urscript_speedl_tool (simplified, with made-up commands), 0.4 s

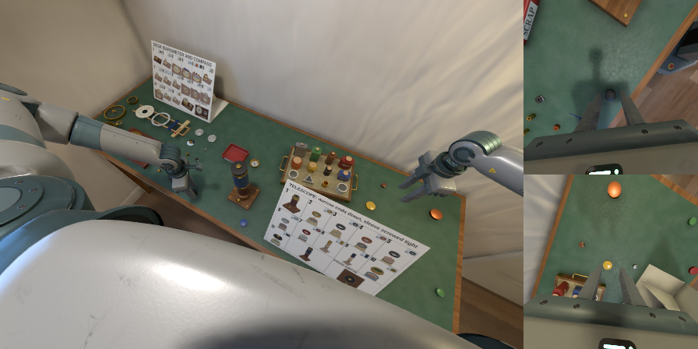R 505 635 286, 0 100 1, -19 1 -98, 41. L -303 782 363, 0 100 0, 18 0 -98, 43. Base. Camera 813, 0 87 49, 100 0 0

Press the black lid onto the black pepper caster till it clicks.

right: speedl(in_tool([0.000, 0.000, 0.000, 0.00, 0.00, 0.00]), a=5)
right: rq_move(173)
left: speedl(in_tool([0.000, 0.001, 0.028, 0.00, 0.00, 0.00]), a=5)
left: rq_move(169)
set_base([0.000, 0.000, 0.000])
